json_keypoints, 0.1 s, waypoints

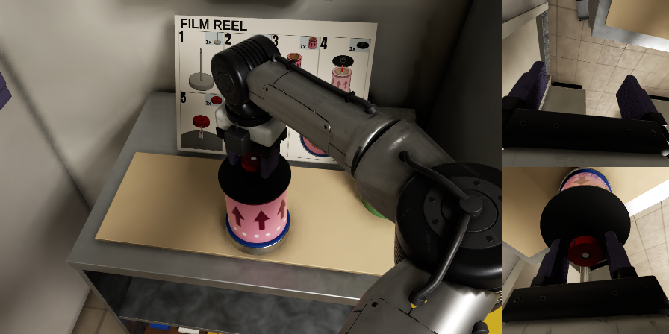R 592 -223 1110, 0 0 -100, -38 -92 0, 50. L 536 172 1256, 0 0 -100, 0 -100 0, 94. Base. Camera 148 -312 1607, 64 14 -75, 15 -99 -5
{"right": {"points": [592.2, -222.7, 1230.0, 605.3, -190.4, 1110.0, 578.7, -255.0, 1110.0]}, "left": {"points": [536.2, 172.4, 1376.1, 536.1, 115.4, 1256.1, 535.9, 229.4, 1256.1]}, "base": [0.0, 0.0, 0.000]}

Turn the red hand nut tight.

{"right": {"points": [592.2, -222.8, 1230.5, 587.8, -208.5, 1110.5, 596.2, -237.1, 1110.5]}, "left": {"points": [536.8, 172.7, 1377.0, 536.8, 115.7, 1257.0, 536.6, 229.7, 1256.9]}, "base": [0.0, 0.3, 0.000]}
